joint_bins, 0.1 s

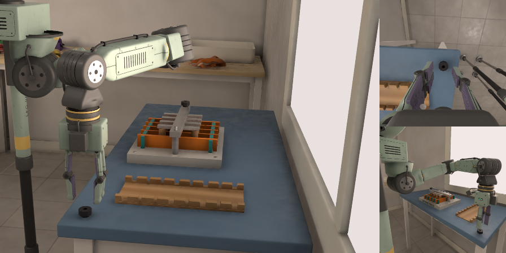R joints -6 104 85 122 -105 -87 -29, 449 -337 57, 0 0 -100, -100 -5 0, 42. Torso joints 604. Base. Camera 728 -1208 468, -8 95 -29, 99 9 4

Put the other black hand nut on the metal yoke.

128 128 128 129 128 128 128 89 128 128 128 128
